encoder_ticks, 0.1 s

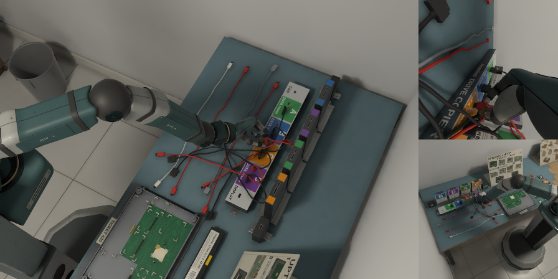R joints 51 76 76 -34 -59, 498 -578 59, -6 -75 -66, 99 -14 7, 1, tips 12 36 123, 16 58 125, 7 45 62. Torso joints 768. Base. Camera -152 -756 1431, 39 23 -89, 37 -93 -7
2630,2913,2918,1665,1382,1,12,36,123,16,58,125,7,45,62,768,0,0,2048

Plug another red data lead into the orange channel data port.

2631,2913,2921,1663,1382,0,20,61,112,22,30,112,7,45,62,768,0,0,2048
